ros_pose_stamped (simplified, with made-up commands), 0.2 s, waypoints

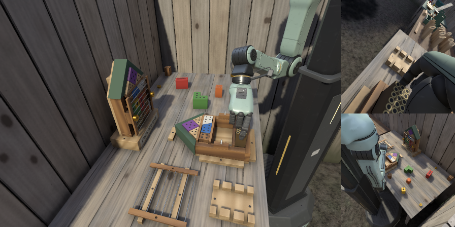R -85 380 128, 1 0 -100, -77 63 -1, 48, tips 20 12 149, 19 104 150, 8 54 76, -13 52 68. Base. Camera -517 806 637, 76 -26 -59, -39 -92 -10
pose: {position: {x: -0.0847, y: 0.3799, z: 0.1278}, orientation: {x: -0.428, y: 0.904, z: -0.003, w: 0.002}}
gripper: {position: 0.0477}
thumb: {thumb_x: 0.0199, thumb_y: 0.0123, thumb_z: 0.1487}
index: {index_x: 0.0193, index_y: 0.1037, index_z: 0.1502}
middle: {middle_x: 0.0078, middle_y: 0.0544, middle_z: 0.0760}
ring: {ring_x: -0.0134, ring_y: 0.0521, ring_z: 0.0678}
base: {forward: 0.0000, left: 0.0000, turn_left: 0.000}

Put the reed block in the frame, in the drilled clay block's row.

pose: {position: {x: -0.0847, y: 0.3799, z: 0.1227}, orientation: {x: -0.428, y: 0.904, z: -0.003, w: 0.002}}
gripper: {position: 0.0325}
thumb: {thumb_x: 0.0219, thumb_y: 0.0389, thumb_z: 0.1448}
index: {index_x: 0.0216, index_y: 0.0769, index_z: 0.1482}
middle: {middle_x: 0.0078, middle_y: 0.0536, middle_z: 0.0765}
